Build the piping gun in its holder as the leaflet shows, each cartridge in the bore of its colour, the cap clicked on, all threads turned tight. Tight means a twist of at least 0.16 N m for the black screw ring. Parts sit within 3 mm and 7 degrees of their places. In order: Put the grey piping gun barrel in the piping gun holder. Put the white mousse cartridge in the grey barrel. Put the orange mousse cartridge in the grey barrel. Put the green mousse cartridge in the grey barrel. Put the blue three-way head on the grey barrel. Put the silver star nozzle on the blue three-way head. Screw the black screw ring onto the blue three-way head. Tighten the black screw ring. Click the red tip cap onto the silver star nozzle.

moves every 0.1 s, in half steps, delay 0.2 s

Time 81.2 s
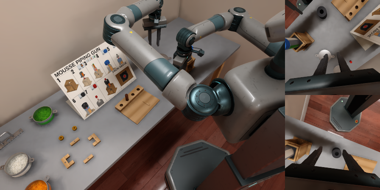C552 R546695429501600500448500415087e620631473 L513680486500600499402500480037e473603413

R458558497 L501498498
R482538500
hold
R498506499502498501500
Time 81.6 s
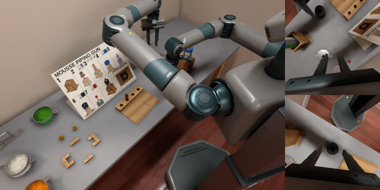C552 R535706429501600500459500409087e611638468 L512680486500600499402500480037e472604412

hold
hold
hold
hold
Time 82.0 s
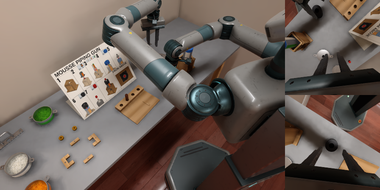C552 R534708429500600500460500408087e610639467 L512680486500600499402500480037e472604412

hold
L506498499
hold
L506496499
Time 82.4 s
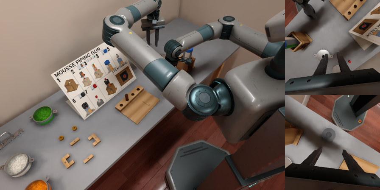C552 R534708429500600500460500408087e610639467 L512680486500600499402500480037e472604412

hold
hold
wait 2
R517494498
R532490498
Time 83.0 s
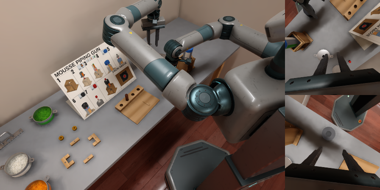C552 R534708429500600500460500408087e610639467 L512680486500600499402500480037e472604412

R557484497
R573482495
R583482496
R583490496
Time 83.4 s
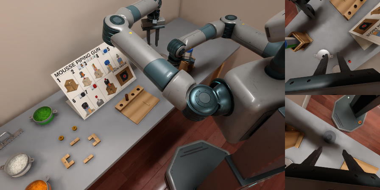C552 R540707428500600500460500408087e613639469 L512680486500600499402500480037e472604412

R565504496
R541518497
R520518498
hold
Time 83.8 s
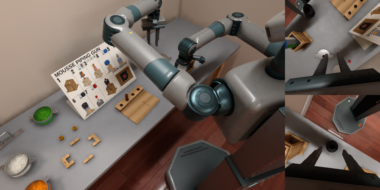C552 R552706428500600501460500408087e622638473 L512680486500600499402500480037e472604412

hold
R503500497
L504498498
hold
R501500498
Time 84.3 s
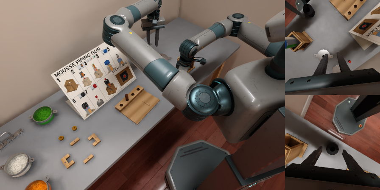C552 R553708428500600500460500408087e624639474 L512680486500600499402500480037e472604412

R503512500
R503524500
R503538500
R501544498
R501544498
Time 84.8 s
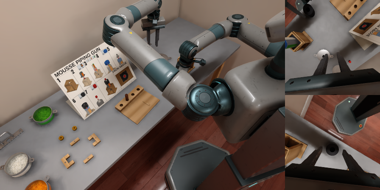C552 R553710428500600500460500408087e624641474 L512680486500600499402500480037e472604412

R501538498499500502500
R503526497
hold
R503504500
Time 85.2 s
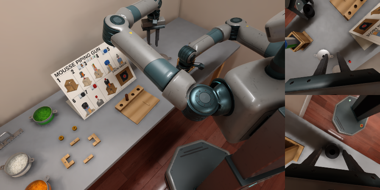C552 R553717428500600500460500408087e624645473 L512680486500600499402500480037e472604412

R503500500
hold
R503498500500500500465
hold
